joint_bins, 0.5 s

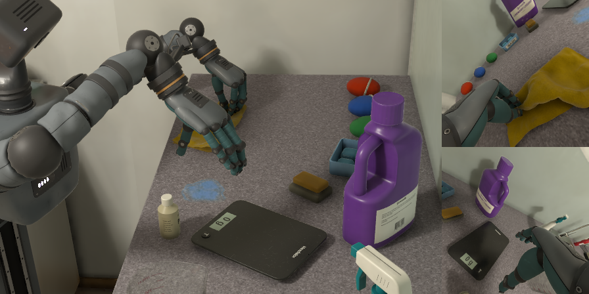R joints 121 12 -80 82 -97 98 -110, 462 27 214, 0 0 -100, 100 0 0, 96, tips 15 -12 123, 21 106 124, 4 106 125, -13 107 122, -28 104 102. L joints -47 56 84 93 91 -89 -36, 245 544 17, 3 0 -100, -99 11 -3, 0, tips 15 -38 126, 21 -54 126, 4 -54 126, -13 -47 122, -28 -49 109. Torso joints 651. Camera 994 -954 879, -40 77 -50, 90 44 -5

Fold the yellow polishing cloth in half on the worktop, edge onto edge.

128 128 128 128 128 128 128 255 128 128 128 128 128 128 128 128 128 128 128 128 128 128 128 127 142 136 121 128 118 136 0 129 121 125 128 132 126 128 130 128 128 128 128 128 128 128 128
